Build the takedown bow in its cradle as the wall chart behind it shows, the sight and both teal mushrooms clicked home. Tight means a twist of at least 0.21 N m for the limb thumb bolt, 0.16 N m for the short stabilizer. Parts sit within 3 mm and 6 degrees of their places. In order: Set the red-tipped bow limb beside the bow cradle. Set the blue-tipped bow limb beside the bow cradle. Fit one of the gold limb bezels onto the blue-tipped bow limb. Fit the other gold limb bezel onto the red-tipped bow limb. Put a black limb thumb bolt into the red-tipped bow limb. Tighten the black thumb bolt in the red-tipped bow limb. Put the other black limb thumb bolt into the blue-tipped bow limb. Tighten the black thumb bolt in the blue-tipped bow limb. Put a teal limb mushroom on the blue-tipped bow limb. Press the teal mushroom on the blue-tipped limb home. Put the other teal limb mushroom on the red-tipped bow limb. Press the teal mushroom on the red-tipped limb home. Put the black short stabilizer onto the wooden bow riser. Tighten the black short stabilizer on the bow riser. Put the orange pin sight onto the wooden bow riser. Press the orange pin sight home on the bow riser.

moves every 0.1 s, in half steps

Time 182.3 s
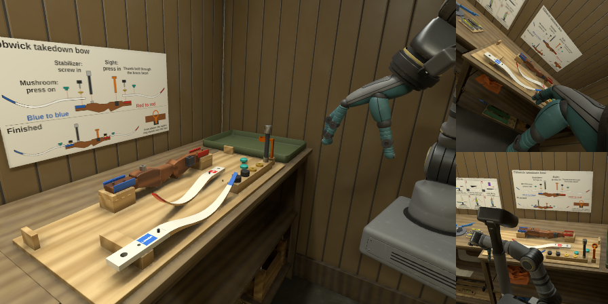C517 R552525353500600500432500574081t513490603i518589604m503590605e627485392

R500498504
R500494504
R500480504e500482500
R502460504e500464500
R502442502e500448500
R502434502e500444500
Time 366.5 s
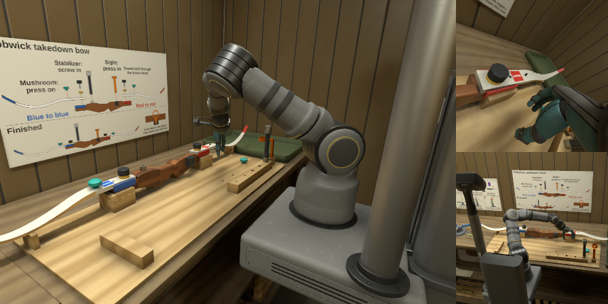C517 R494571493500600500516500599043t512512605i520567606m505567605e501498393

R602518608500510500500e520508605
R599518601500510500500
R589520591500508500500
R572520574502508500500
R555520555
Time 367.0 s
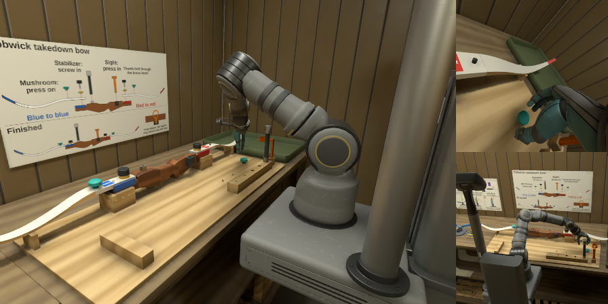C517 R513575512500600499522500597043t512512605i520567606m505567605e506500413

R534516536
R519512519500502500500
R508506508
hold
hold
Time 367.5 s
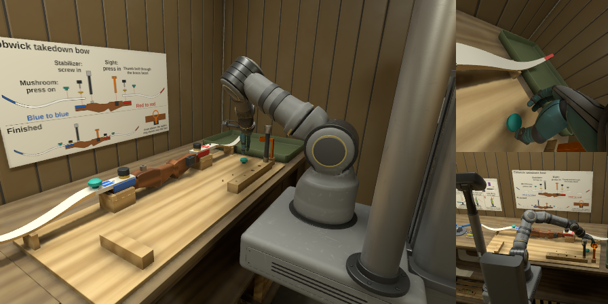C517 R518577517500600500524500597043t512512605i520567606m505567605e508502418

R500500500
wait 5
R500508500
R500520500
R498534500
R498544502
R498542502
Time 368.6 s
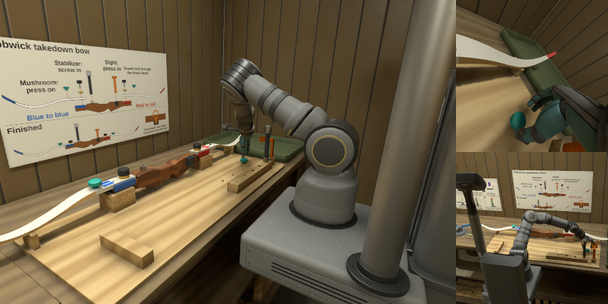C517 R517581517500600500524500597043t512512605i520567606m505567605e508504419

R500536500t500503500i500497500m500497500
R500524500t500505500i500495500m500495500
R500516500t500505500i500495500m500495500
Rt500505500i500494500m500495500
Rt500505500i500494500m500495500
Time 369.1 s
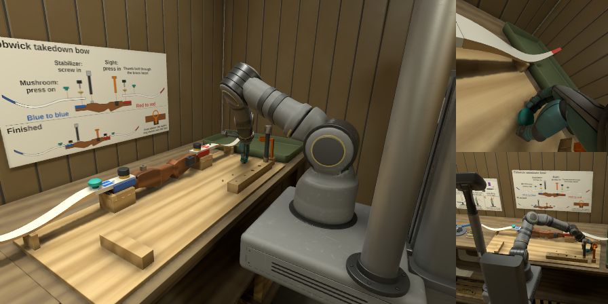C517 R517587517500600500524500597033t513517605i520561606m505562605e507506421

Rt500505500i500494500m500495500
Rt500505500i500494500m500495500
Rt500505499i499497499m500498499
Rt501516496i499493498m500494498
Rt503526491i498489496m500490495
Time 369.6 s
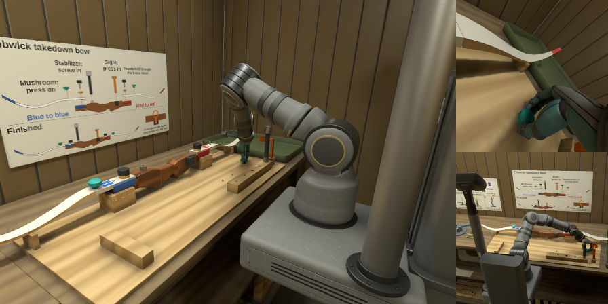C517 R517587517500600500524500597026t512519605i520557606m505558605e507506421

Rt503528490i498486496m500488495
Rt503528490i498485496m499486495
Rt503527490i498484495
R500492500
R500480500500498500500
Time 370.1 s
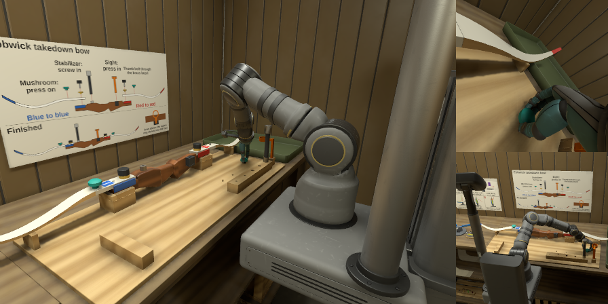C517 R517587517500600500524500597023t512521605i521557606m504557605e508506421

R496458500
R492436500500496500500
R478414499500492500500
R460400498500484500500
R442404497500476500500
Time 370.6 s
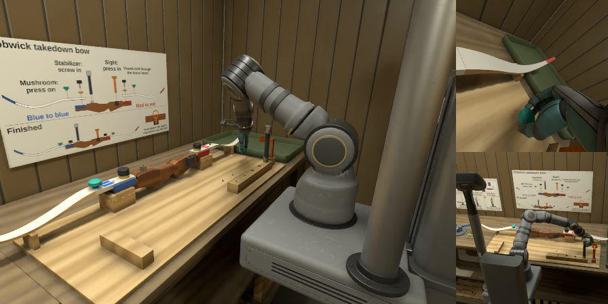C517 R515574517500600500520500598023t512521605i521557606m504557605e509500417

R426420496500470500500e505476478
R426444496500470500500e503486486
R432464496500474500500
R436478497500476500500
R434484499500474500500
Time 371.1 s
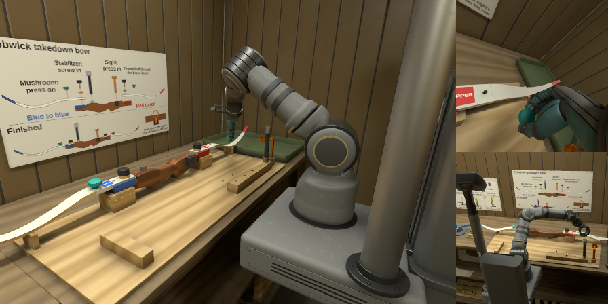C517 R501562516500600500501500600023t512521605i521557606m504557605e509497414

R426486498500470500500
R416486498500466500500
R416490496500466500500
R426496496500472500500
R448502497500480502500
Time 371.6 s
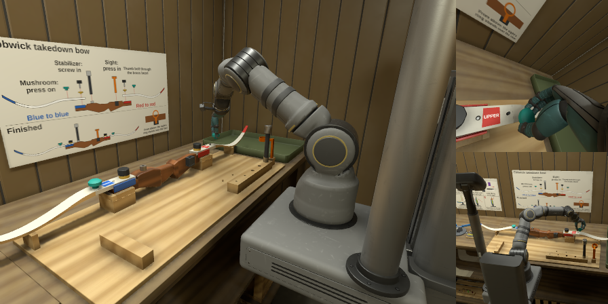C517 R485560516501600500480500598023t512521605i521557606m504557605e510497416

R468504500500488502500
R484504499500492502500
hold
hold
R500500500
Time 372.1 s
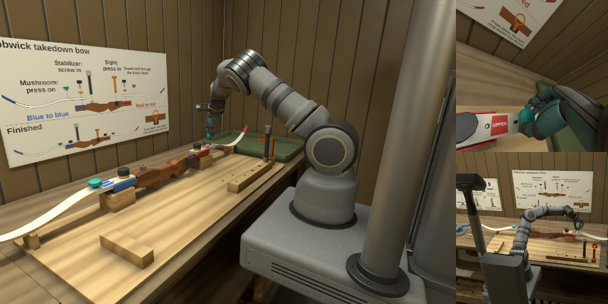C517 R481561515500600500474500596023t512521605i521557606m504557605e510498417

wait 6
R500510500
R498520500
R498528500
R498526500
R500520500
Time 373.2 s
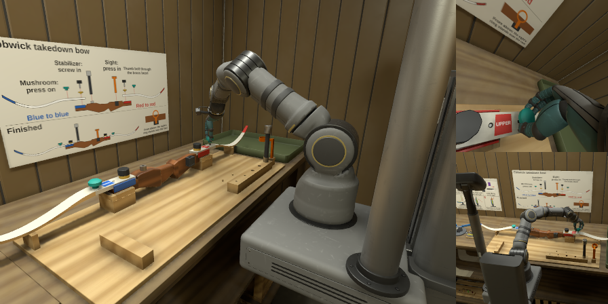C517 R480565515500600500474500596023t512521605i521557606m504557605e510499417

R500514500
hold
hold
hold
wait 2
R500502500t501514496i498492498m501493498
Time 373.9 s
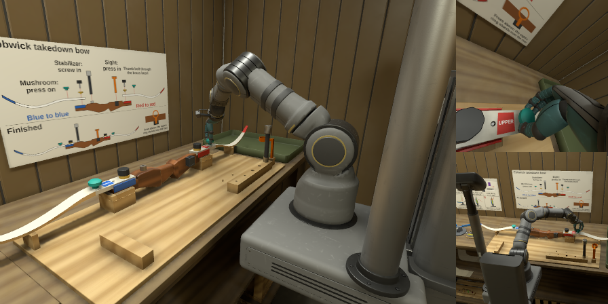C517 R480566515500600500474500596023t512521605i521557606m504557605e509500417

R500504500t501500500i500499500m500499500
Rt500499500i500501500m500501500
R500500500t500499500i500502500m499502500
R502488500t500499500i500502500m500502500
R500476502t500498500i500503500m500503500
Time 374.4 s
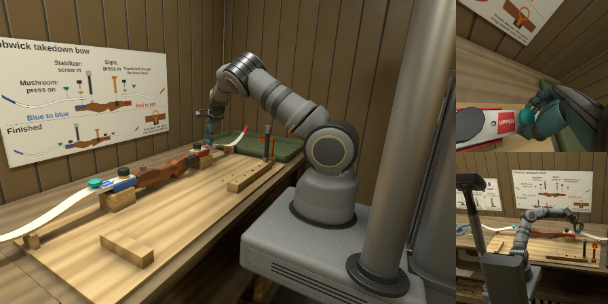C517 R480566515500600500474500596029t512518605i521559606m504560606e509500417

R497474514t500495500i500505500m500505500
R495478524t500496500m501504500
R494490534t500498500m501502500
R492500534
R495512526
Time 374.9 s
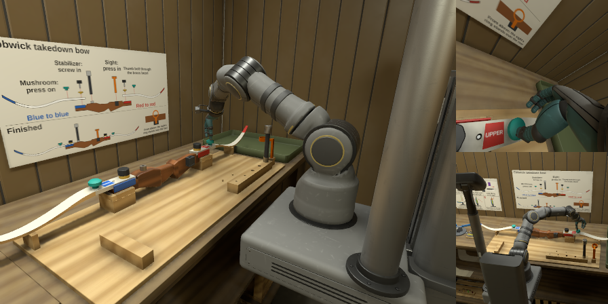C517 R479563520500600500474500596037t512514605i521564606m505564606e510502421

R497520514500500500500i499500500
R500528506t501501500
R500534502
R500538502t500503500
R500540502
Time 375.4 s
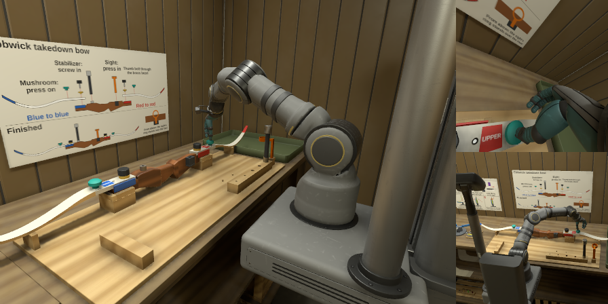C517 R479564521499600500474500596039t513513604i520564606m505564606e510504423

Rt500504500
R498538502
R498526502t500504500
R498512504
R498496504
